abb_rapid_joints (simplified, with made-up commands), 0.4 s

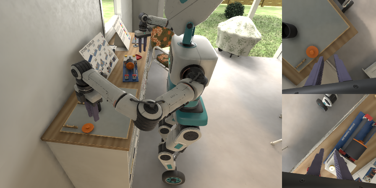R joints -26 92 44 115 -80 105 -97, 339 -431 177, 0 0 -100, 82 57 1, 32. L joints 96 53 -81 83 -88 105 -94, 510 343 178, 0 0 -100, -82 58 0, 32. Torso joints 372. Base. Camera 250 834 750, 5 -77 -64, -100 -9 2
T_ROB_R: MoveAbsJ [-25.8,92.2,44.0,115.4,-80.0,105.1,-96.9], v10, fine, tool0;
T_ROB_R: g_MoveTo 31.5;
T_ROB_L: MoveAbsJ [96.2,52.8,-80.9,83.5,-87.9,104.6,-93.9], v10, fine, tool0;
T_ROB_L: g_MoveTo 32.0;
Set_torso [371.6];
Set_base [0.0,0.0,0.0];

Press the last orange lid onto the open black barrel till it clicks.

T_ROB_R: MoveAbsJ [-26.0,92.6,43.9,115.3,-79.9,104.8,-96.8], v20, fine, tool0;
T_ROB_L: MoveAbsJ [96.2,53.0,-80.9,83.8,-87.8,104.5,-93.9], v20, fine, tool0;
Set_base [0.0,0.0,-0.7];
